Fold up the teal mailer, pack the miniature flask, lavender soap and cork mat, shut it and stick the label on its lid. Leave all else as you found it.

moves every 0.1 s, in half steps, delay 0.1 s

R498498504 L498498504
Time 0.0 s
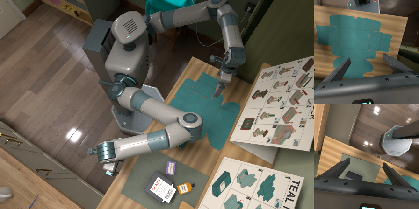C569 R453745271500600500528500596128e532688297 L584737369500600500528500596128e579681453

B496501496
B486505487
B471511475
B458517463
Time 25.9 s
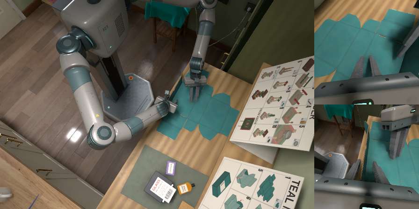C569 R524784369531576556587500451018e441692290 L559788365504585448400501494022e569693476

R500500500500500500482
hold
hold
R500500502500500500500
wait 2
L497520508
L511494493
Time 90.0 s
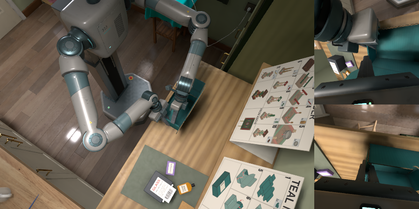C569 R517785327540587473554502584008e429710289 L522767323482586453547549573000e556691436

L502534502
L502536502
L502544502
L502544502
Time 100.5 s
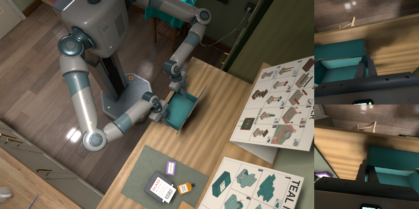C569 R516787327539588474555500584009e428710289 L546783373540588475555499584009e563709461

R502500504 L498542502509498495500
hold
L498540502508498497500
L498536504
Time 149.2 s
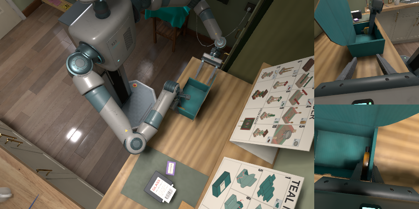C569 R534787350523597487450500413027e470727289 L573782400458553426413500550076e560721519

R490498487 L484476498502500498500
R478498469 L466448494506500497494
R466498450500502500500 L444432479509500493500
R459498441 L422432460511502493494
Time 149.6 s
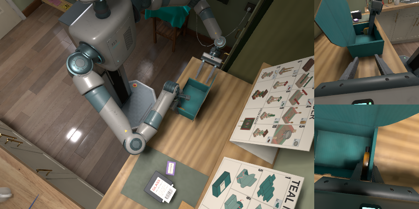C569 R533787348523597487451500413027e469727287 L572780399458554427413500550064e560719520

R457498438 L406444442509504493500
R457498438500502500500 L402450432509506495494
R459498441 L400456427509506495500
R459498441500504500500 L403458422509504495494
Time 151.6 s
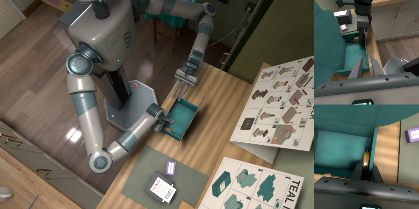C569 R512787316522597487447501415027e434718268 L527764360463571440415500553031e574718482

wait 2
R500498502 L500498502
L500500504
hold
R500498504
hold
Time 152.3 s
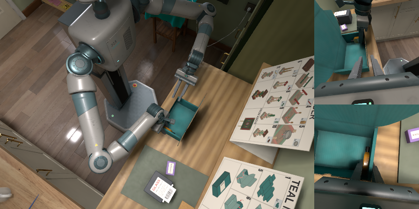C569 R512787316522597487447501415027e434718268 L528765360463571440415500553031e574718483

hold
hold
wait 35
L496506498
R500498500500500500517 L493512495
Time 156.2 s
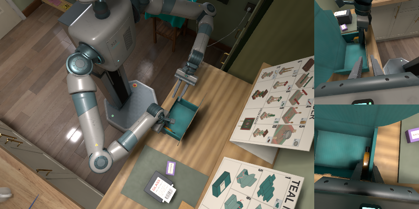C569 R512787317522597487447501415027e434719268 L528765360463571440415500553031e574718483

L491520491
R498494502 L489522491500498500496
R494474503 L489526489
R491448505 L489528489
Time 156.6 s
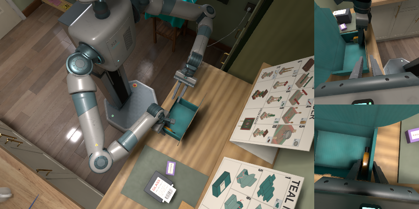C569 R512787317522597487447501415044e434718268 L526768358463571440415500552027e573721481

R489426505 L489530489500500500497
R487422506e508460487 L491528489500500500494
R484442496 L493522493500500500494
R481468488 L494512497500500500494
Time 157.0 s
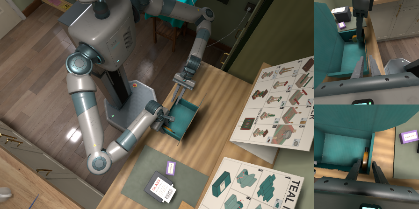C569 R510776317523596487447501415044e435713266 L525773356463571440415500552018e572724479

R481488477 L496504500500500500494
R479498477 L498498500500500500495
R484504482 L498498502500500500496
R491510491 L500498502
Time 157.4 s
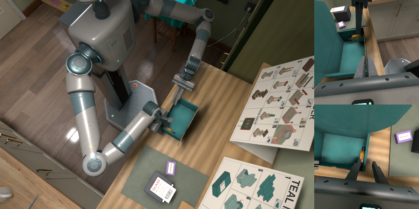C569 R507775313522597487447501415044e430711265 L525773356463571440415500552006e572724479

R496512498 L500498502500500500497
R498514500
hold
R500504502
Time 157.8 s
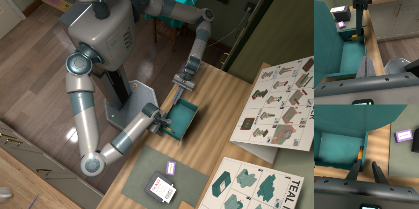C569 R507776313522597487447501415044e429712265 L525773356463571440415500552003e572724479

R506504497
R513504494
R520502488
R522502487
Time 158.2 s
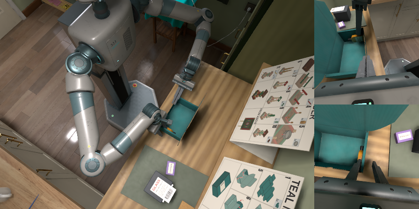C569 R508776312522597487448501415044e429712265 L525773356463571440415500552003e572724479

R524502487
R522502489
R519502494
R516502504
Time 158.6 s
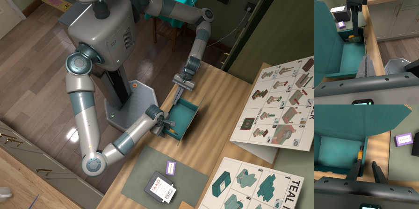C569 R511777310522597487448501415044e431712265 L525773356463571440415500552003e572724479

R513500512
R510500515
R510500517
R510500517
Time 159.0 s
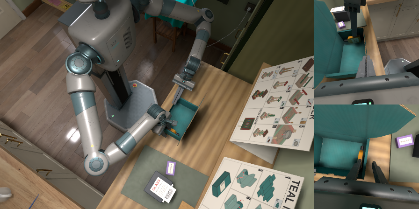C569 R514776312522597487447501415044e434712266 L525773356463571440415500552003e572724479

R510502519
R510502517498500500503
R506496515498500500503e522498505
R503488510498500500504
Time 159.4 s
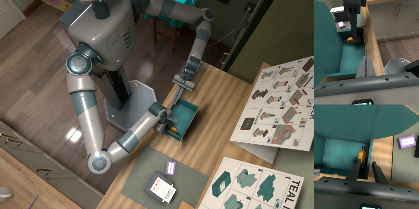C569 R515776314523596487447501415047e437713267 L525773356463571440415500552003e572724479

R501480506
R501474506
hold
hold
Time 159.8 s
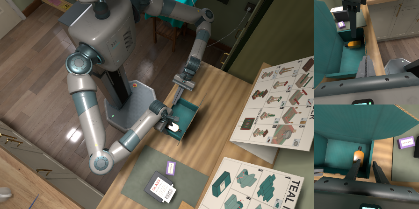C569 R516773315523596486447500415048e438711266 L525773356463571440415500552003e572724479

hold
hold
L498498502500500498521
hold
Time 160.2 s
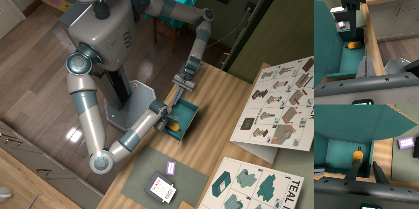C569 R516773315523596486447500415048e439711266 L525773356463571440415500552020e572724479

hold
hold
R498492500500502500500 L500492502
R493466493500508500500 L501462506e510476501
R488438482502514500500 L505430511498500500503e517456506
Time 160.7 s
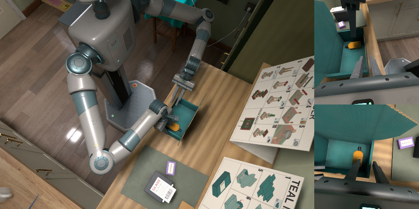C569 R516772315523596486447500415048e439710266 L525773356463571440415500552024e573724479

R479430461504526500500 L513416522498504496500
R471440442504538500507 L522424533499508490506
R467456423504546500500 L534448538500514482500
R468466412504550500506 L539470541499520474506
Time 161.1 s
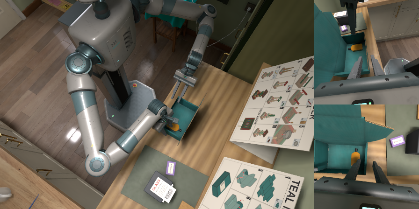C569 R513763309520597485435502424055e434705264 L528761360464572440416503554033e576715482

R472474402502552500500 L544484540500524470500
R476480396502552500506e447476486 L545490542500526468506
R480488395502552500500 L547492542500526468500
R486494396500552502506 L547494542500526466506
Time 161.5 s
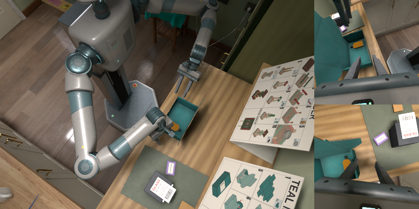C569 R509759296516597482419503442067e427702262 L534759365468576444423514563045e577710485

R492502398500552502500 L549494542500526466500
R500510401500552502500 L547494542500526466506
R509520406498552502500 L550492540500526466500
R517530413498550502500 L548494540500526466507
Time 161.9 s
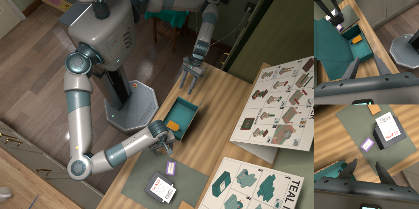C569 R507759279510597479406502467073e422700261 L542758371475581447437528573057e577705490

R527542425496550502500 L550492540498526466500
R534552434496550502503 L550492540500526466506
R544564449494552503500 L550492540500526466500e498470532
R549568462494548503500 L546492538500524468500
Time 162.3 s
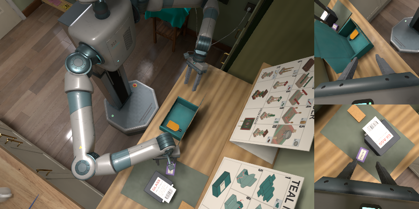C569 R512766265501597477400501498076e429705263 L551757378484585450457539581070e577700496

R539554479496536502500 L533494528499518476500
L518496518
hold
R500500500
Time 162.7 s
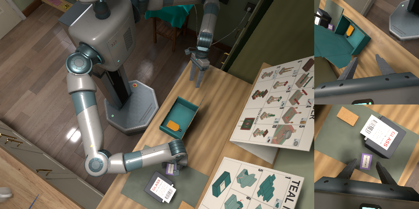C569 R517775261495597476401499517076e436708265 L556756382490587451469544584070e576697499

hold
hold
R498530502500502500500
R496558503500504500496
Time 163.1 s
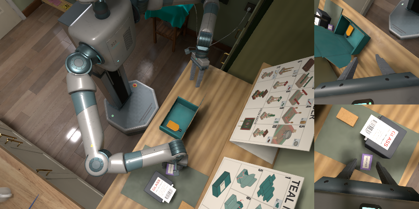C569 R518775260495597475402500517076e436708265 L556756382491587451470545584070e576697499

R493570505
R496556503e505522509
R498532502498500500496e505510505
R498514502
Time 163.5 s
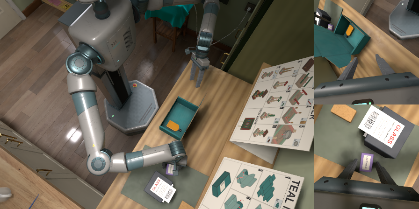C569 R517784261495597475402499519072e436713266 L556756382491587451470545584070e576697499

R498504502498500500497
hold
R498498500500500500496
hold
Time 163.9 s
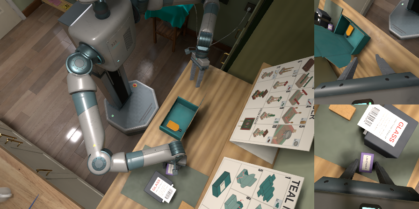C569 R517786261495597475402500519060e436713267 L556756382491587451470545584070e576697499

R498498500500500500496
hold
R498498502500500500496
hold
